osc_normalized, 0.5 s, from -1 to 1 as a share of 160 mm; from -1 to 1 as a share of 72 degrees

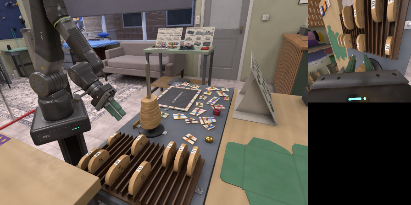R 415 231 138, 59 43 -68, -56 -39 -73, 24. Base. Camera 998 93 464, -81 40 -43, 46 89 -5

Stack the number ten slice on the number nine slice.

[0.304, -0.418, -0.111, -0.220, 0.303, -0.001, 0.56, 0.000, 0.000, 0.000]
